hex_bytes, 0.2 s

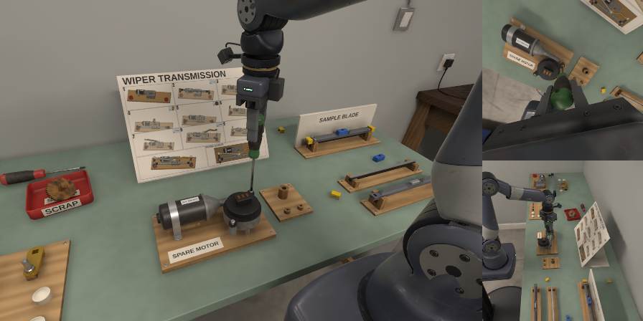R 41 261 495, 1 100 0, 39 0 92, 33. Base. Camera 1359, 2 56 83, 100 -4 0

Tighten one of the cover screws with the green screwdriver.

8008008007F67F8898C87800800800
